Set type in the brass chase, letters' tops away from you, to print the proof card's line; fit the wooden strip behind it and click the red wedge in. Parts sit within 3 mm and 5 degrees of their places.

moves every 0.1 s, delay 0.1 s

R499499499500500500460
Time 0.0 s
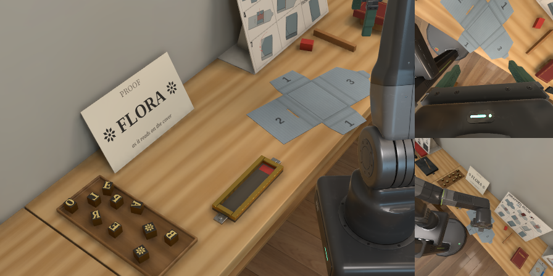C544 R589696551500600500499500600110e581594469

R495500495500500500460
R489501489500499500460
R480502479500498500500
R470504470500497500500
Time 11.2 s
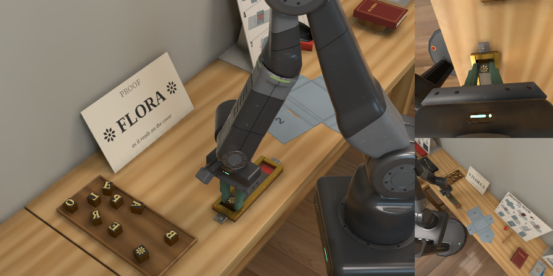C544 R510753457500600500422500562024e529605440

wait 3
R501499499
R501499497
R501499496
R501499496
R501500497
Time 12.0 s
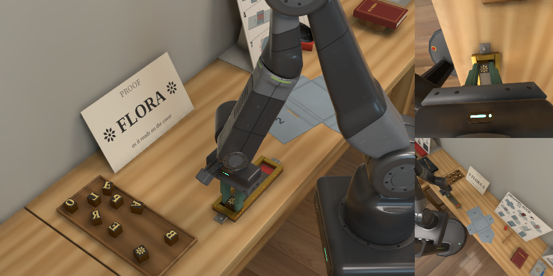C544 R510753456500600500422500562023e529605440

hold
hold
R500500499499500500511
hold
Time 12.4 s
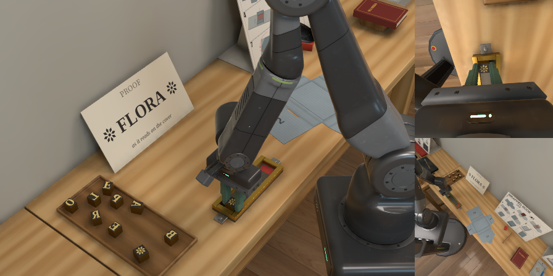C544 R510753456500600501422500562023e529605439

hold
hold
R501500499
hold
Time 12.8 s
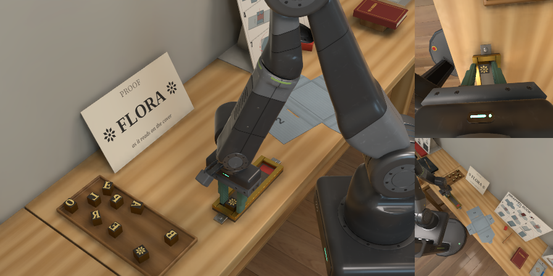C544 R510753456500600500421500562034e529605439

R500495500
R499486500
R488480500500497500500
R470479500500494500500
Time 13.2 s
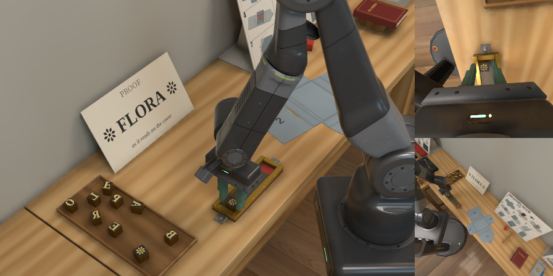C544 R509749456500600500421500561034e532604439

R454484499500491500500
R444489499500489500500
R439494499500488500500
R437497499500487500500
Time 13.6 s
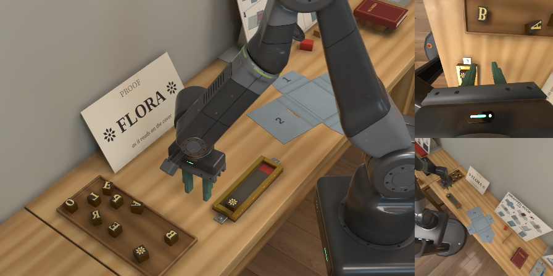C544 R488743456500600500413501549034e533603439

R441500499500488501500
R448504499500490501500
R460506499500492501500
R473508500500494501500
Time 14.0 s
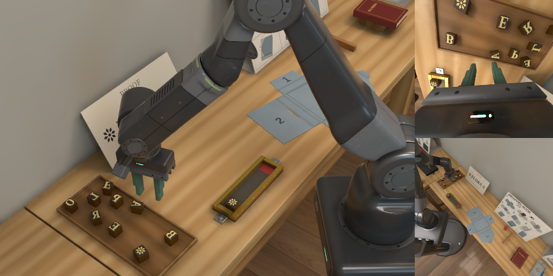C544 R463744456501600500406501534034e520612439

R485507500
R494503500500499500500
hold
hold
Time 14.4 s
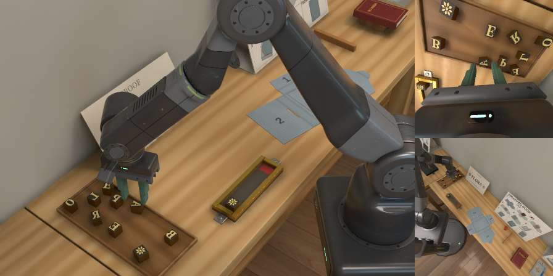C544 R457746456501600500405501530034e514616439

hold
R502509500500499501500
R502518499
R501518499500499500500
R501512500
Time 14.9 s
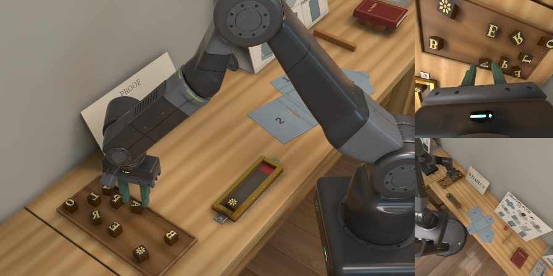C544 R457750455500600500404500529034e512618439

hold
R502501500
hold
R501499500500500500479
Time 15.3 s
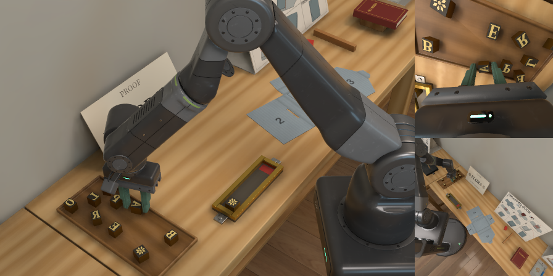C544 R457754455500600500404500528034e510620439

R500499500
hold
hold
hold
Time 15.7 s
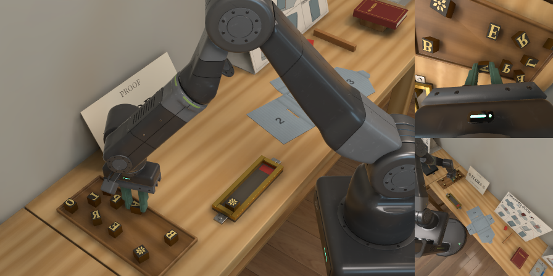C544 R457754455500600500404500528023e510620439

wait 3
R501493500
R502485500500501500500
R506479500500509500500
R512477501500519500500
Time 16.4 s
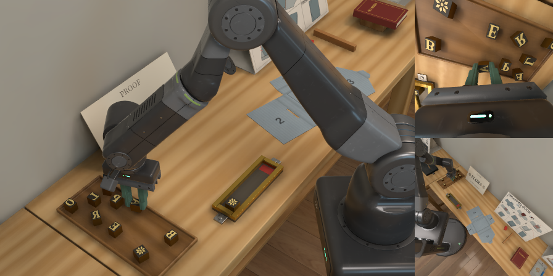C544 R457751455500600500404500529023e512618439

R520481502500534500500
R527488503500547500500
R530493504500553500500
R531495504500555500500
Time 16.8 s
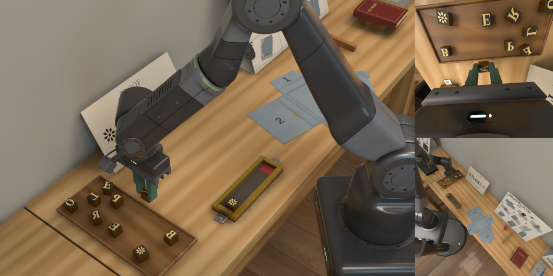C544 R465743456500600500429500571023e520611439

R531497504500555500500
R531497503500555500500
R531498503500555499500
R531498503500555500500
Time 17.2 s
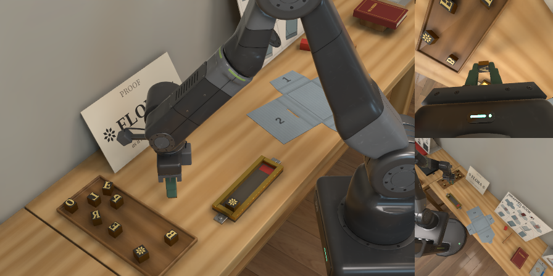C544 R479742458499600500505500600023e528606440

R531499504500555500500
R531499504500554500500
R531500504500554500500
R531501503500555500500
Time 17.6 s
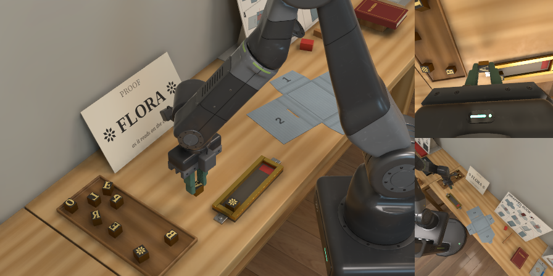C544 R492742459500600500577500564023e534603441

R530502503500555500500
R530503504500554500500
R528503503500549500500
R524504503500542500500
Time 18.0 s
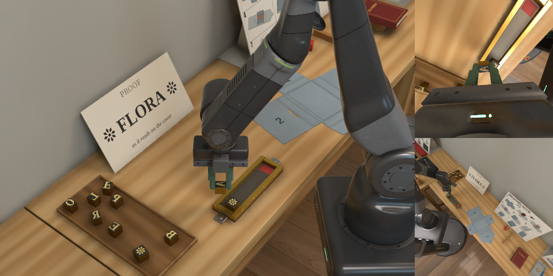C544 R505743461500600500599500487023e539600442

R518506502500532500500
R512507501500522500500
R506504500500511500500
R503501500
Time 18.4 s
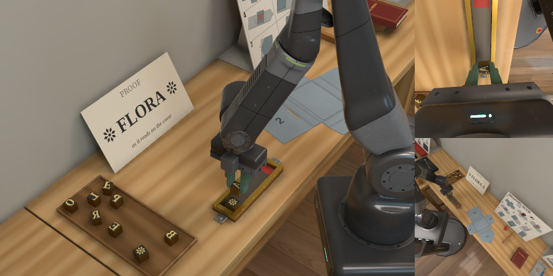C544 R513745462500600500581500441023e539600443

hold
R500499500500500500500
R500501500
R500507500
